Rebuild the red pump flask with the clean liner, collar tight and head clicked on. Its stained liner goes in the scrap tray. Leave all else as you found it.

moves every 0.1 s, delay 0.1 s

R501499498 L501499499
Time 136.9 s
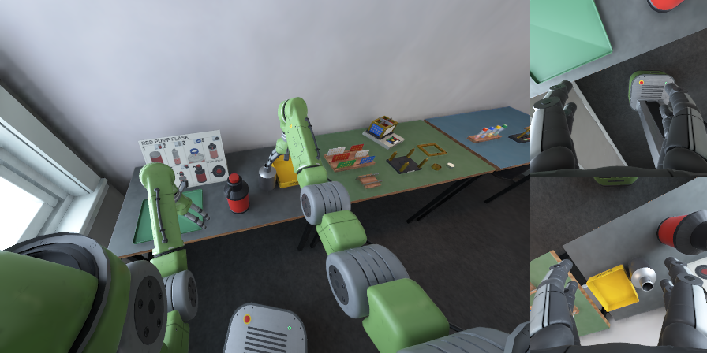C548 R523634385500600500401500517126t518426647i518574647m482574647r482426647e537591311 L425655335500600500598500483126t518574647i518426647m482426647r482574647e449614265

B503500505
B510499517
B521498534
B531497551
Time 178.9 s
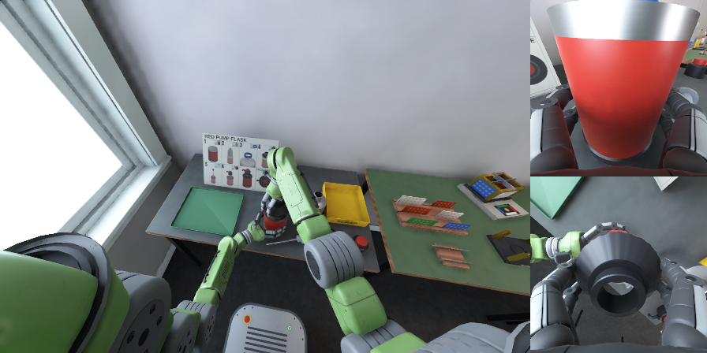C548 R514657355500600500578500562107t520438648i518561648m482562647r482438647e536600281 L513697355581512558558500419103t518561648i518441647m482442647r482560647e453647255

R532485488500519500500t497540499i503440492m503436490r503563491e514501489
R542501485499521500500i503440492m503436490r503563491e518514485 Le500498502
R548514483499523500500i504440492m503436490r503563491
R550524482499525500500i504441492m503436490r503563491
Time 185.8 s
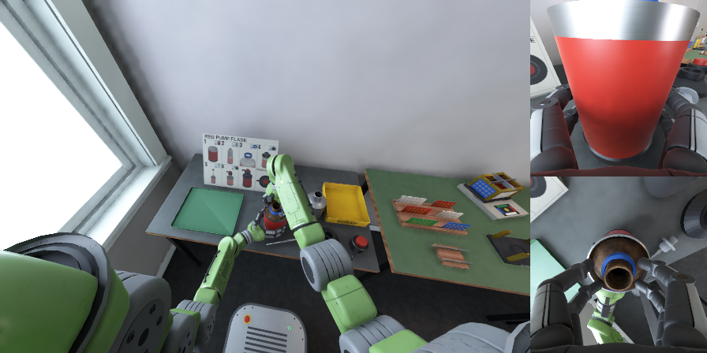C548 R513667355500600500578500437057t518461647i518534647m482533647r482467647e536613282 L513697356581512558558500419103t518561648i518441647m482442647r482560647e453647255

Rt500507499i500487498m500487498r500513498
Rt500501500i500499500m500499500r500501500
Rt500508500i500495500m500496500r500505500
Rt500510500i500494501m500494501r500506501
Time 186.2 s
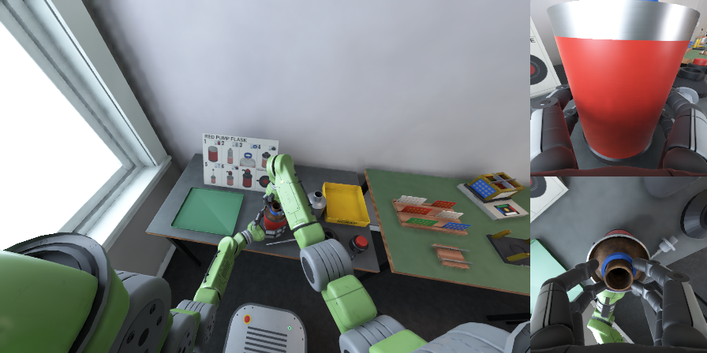C548 R513667355500600500578500437047t518465646i518528646m482527646r482473646e536613282 L513697356581512558558500419103t518561647i518441647m482442647r482560647e453647255

Rt500512500i500489500m500489500r500511500
Rt500512500i500489500m500489500r500511500
Rt500511500i500495500m500495500r500505500
Rt500505500i500501500m500501500r500500499
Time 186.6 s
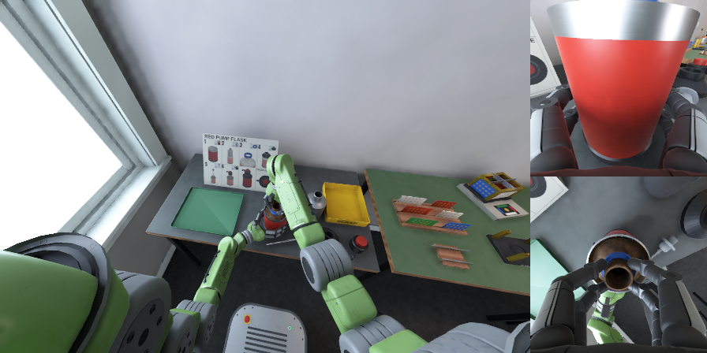C548 R513667355500600500578500437025t518479647i518520647m482519647r482481647e536613282 L513697356581512558558500419103t518560648i518441647m482442647r482560647e453647255

Rt500504498i500492497m500492497r500508497
Rt500516493i500472488m500472488r500527488
Rt500522489i500464481m500464481r500535482
Ri500467483m500467483r500533483
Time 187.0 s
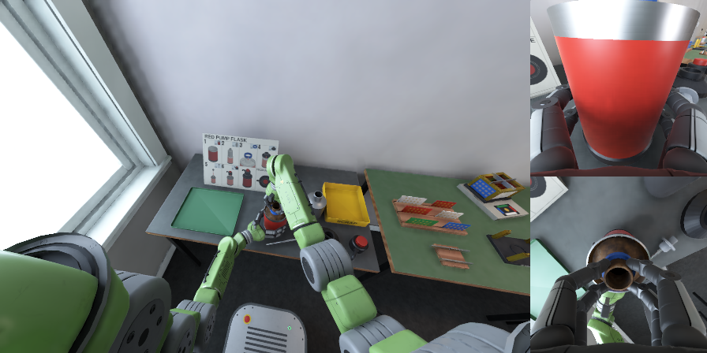C548 R513667355500600500578500437019t519482646i518517646m482517646r482482646e536613282 L513697356581512558558500419103t518561647i518441647m482442647r482560647e453647255

R500495499i500469484m500470484
R500490499r500533483
R500480499i500469484m500470484
R500471498
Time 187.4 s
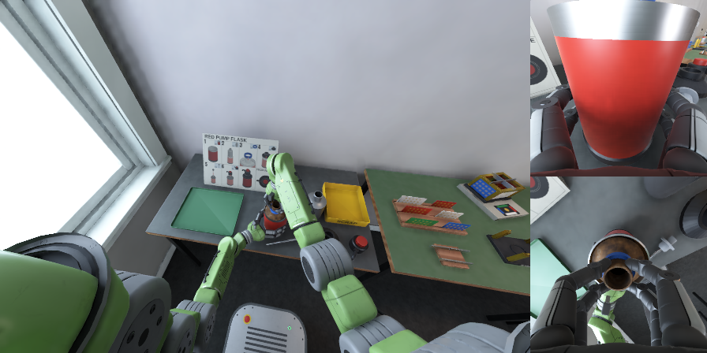C548 R513665355500600500578500437018t520483645i518517646m482516646r482483646e536612282 L513697355581512558558500419103t518561647i518441647m482442647r482560647e453647255

R500461499t499523488i500465480m500466480r500537479
R501454499t499526487i500461477m500462477r500540476
R501450499t498526486i500461476r500541475
R500449499m500462476
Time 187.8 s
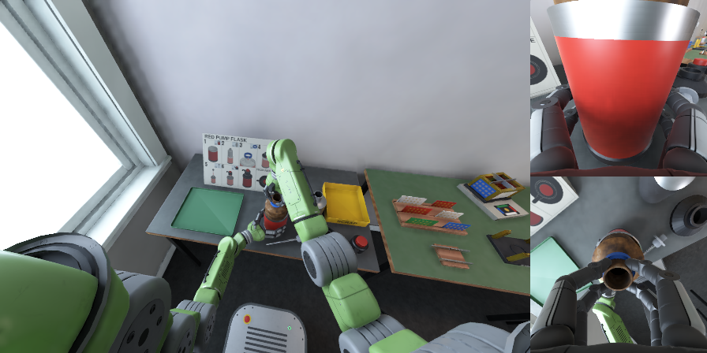C548 R513646355500600501578501437017t520483645i518516646m482515646r482483646e536602283 L513697355581512558558500419103t518561648i518441647m482442647r482560647e453647255

R500455499t498525487i500461477m500462477r500540476
R500462499e499468503 Le500501501
R500473498e499475502
R501481498e500483501
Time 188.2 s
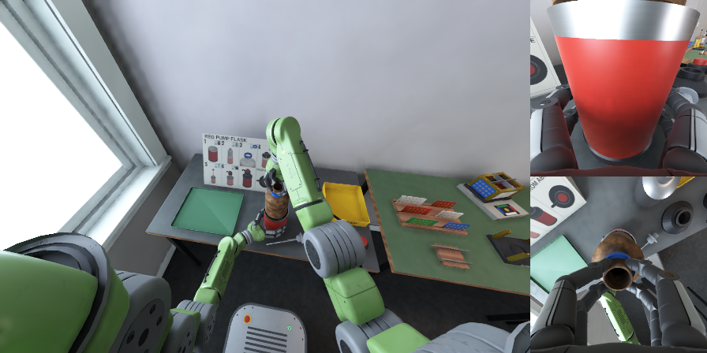C548 R513632355500600500578501437017t520483645i518517646m482515646r482483646e535593285 L513697355581512558558500419103t518561647i518441647m482442647r482560647e453647255

R501490499e500491502 Le500498503
Ri501462477m501463477r501539477
hold
hold
R506496500
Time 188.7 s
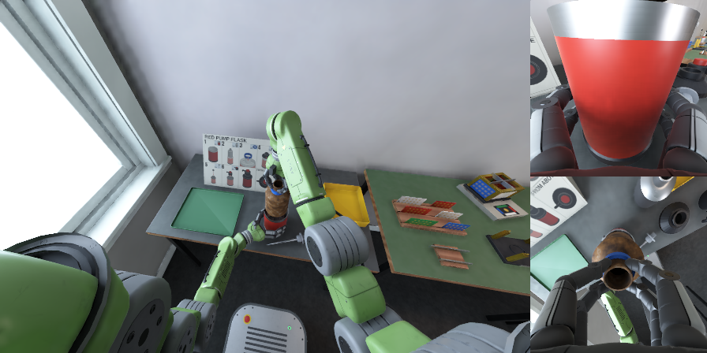C548 R513629355500600500578500437017t520483645i518517646m482515646r482483646e535589285 L513698356581512558558500419103t518561647i518441647m482442647r482560647e453647256

R513494501
R525491504
R535491506e514498505
R546488509
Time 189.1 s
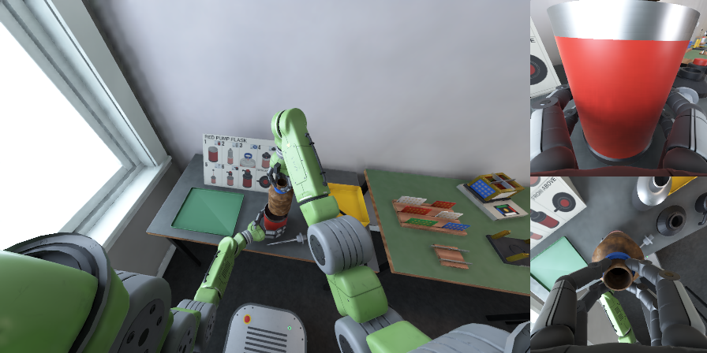C548 R518627356500600500578500437017t520483645i518517646m482515646r482483646e537588285 L513698355581512558558500419103t518561647i518441647m482442647r482560647e454647256

R553488509
R556487509e522491508
R556489508i501462477m501463477r501539477e522494509
R556489508i501462477m501463477r501539477e523491510
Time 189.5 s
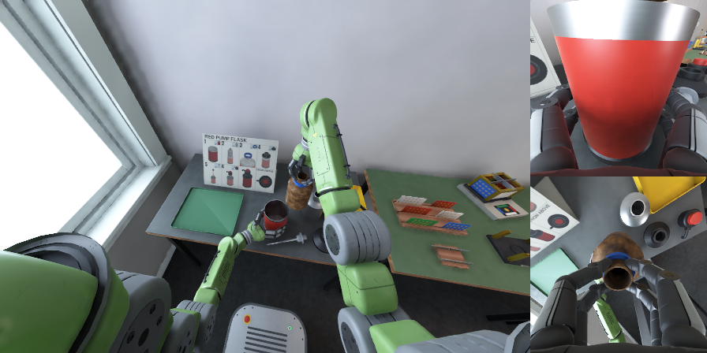C548 R538622360499600500578501437017t520483645i518517646m482515646r482483646e545584287 L513697355581512558558500419103t518561648i518441647m482442647r482560647e453647255

R556489507i501462477m501463477r501539477
R556491507i501462477m501463477r501539477e524493512
R556495507500501499500i501462477m501463477r501539477
R555502508i502462477m502463477r502539477
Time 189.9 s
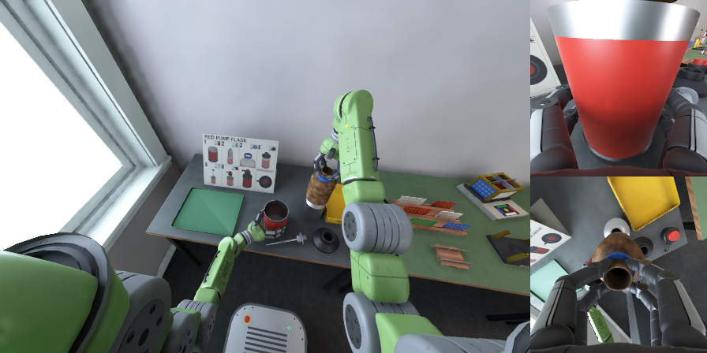C548 R561619364499600500578500437017t520483645i518517646m482515646r482483646e555581291 L513697355581512558558500419103t518561647i518441647m482442647r482560647e453647255

R554510508500500500500i502462477m502463477r502539477
R549522509i502462477m502463477r502539477
R543532508i502462477m502463477r502539477
R535542508500500499500i502462477m502463477r502539477
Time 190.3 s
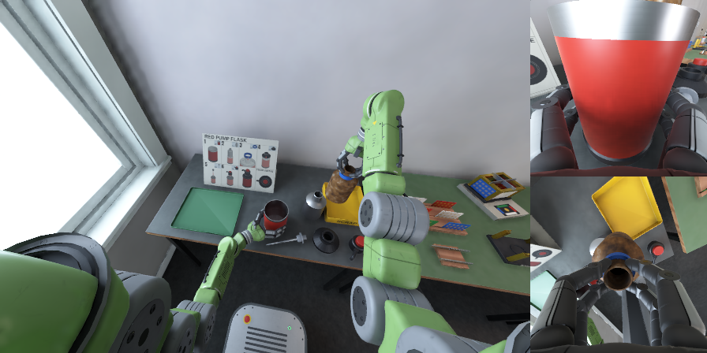C548 R583623367499600499578500437017t520483645i518517646m482515646r482483646e565582296 L513697355581512558558500419103t518560648i518441647m482442647r482560647e453647255

R529547507i502462477m502463477r502539477
R522550507i502462477m502463477r502539477
R518552506i502462477m502463477r502539477
R513553505i502462477m502463477r502539477
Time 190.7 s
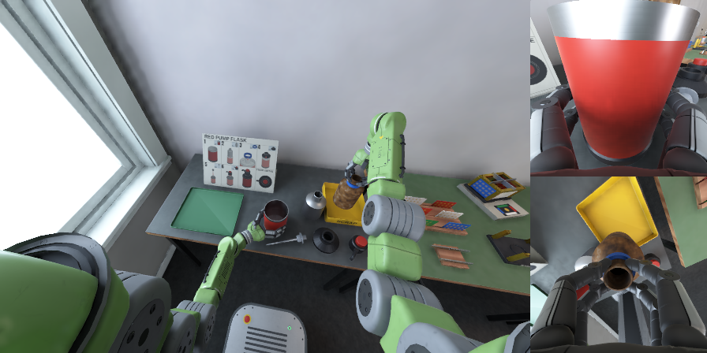C548 R596641371499600498578499437017t520483645i518517646m482515646r482483646e572592300 L513697355581512558558500419103t518561647i518441647m482442647r482560647e453647255

R509552504i502462477m502463477r502539477
R504544503i502462477m502463477r502539477
R501534501i502462477m502463477r502539477
R498523500i502462477m502463477r502539477
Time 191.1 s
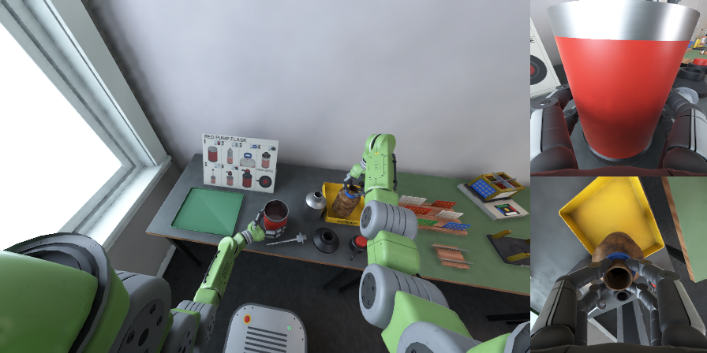C548 R601662373499600498578499437017t520483645i518517646m482515646r482483646e574600301 L513697355581512558558500419103t518561647i518441647m482442647r482560647e453647255

R497514499i502462477m502463477r502539477
R498505499t498524488i502462477m502463477r502539477
Ri502462477m502463477r502539477
Ri502462477m502462477r502539477
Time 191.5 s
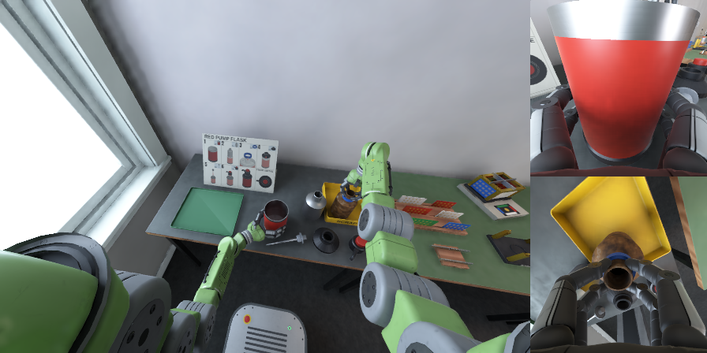C548 R601669373500600499578499437017t520483645i518517646m482515646r482483646e574603301 L513697355581512558558500419103t518561648i518441647m482442647r482560647e453647255

Ri502462477m502463477r502539477
R498500499t498519491i502470484m502470484r502531484
Rt499507498i501489496m501489496r501512496
R499500499t500499500i500500501m500501500r500500501
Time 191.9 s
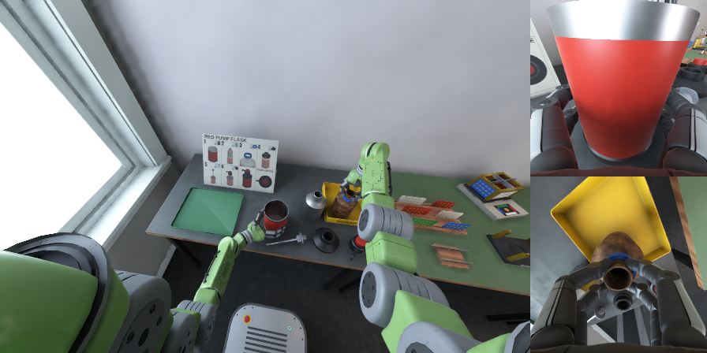C548 R601669373500600499578500437018t520483645i518517646m482516646r482483646e574603301 L513697355581512558558500419103t518561647i518441647m482442647r482560647e453647255

Rt500499500i500501500r500499500
Rt500498500i500501500m500501500r500499500
Rt500498499i500501499m500501499r500498499
Rt500494500i500506500m500507500r500494500
